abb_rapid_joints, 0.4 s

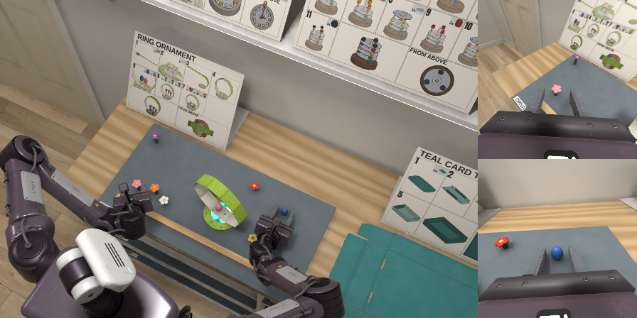R joints 73 38 -133 90 31 -50 -81, 612 -180 828, 91 3 -42, 3 -100 0, 44. L joints 85 50 -139 132 47 -105 -84, 422 257 939, 63 52 -57, 64 -77 0, 50. Torso joints 757. Base. Camera -43 -370 2398, 43 23 -87, 46 -89 -1
T_ROB_R: MoveAbsJ [73.2,37.7,-133.1,90.3,30.9,-50.4,-81.3], vmax, fine, tool0;
T_ROB_R: g_MoveTo 43.6;
T_ROB_L: MoveAbsJ [84.7,50.0,-138.6,131.7,47.4,-105.5,-83.7], vmax, fine, tool0;
T_ROB_L: g_MoveTo 49.6;
Set_torso [757.0];
Set_base [0.0,0.0,0.0];

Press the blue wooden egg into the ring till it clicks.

T_ROB_R: MoveAbsJ [73.1,37.2,-133.6,89.8,32.2,-50.4,-81.7], vmax, fine, tool0;
T_ROB_R: g_MoveTo 39.8;
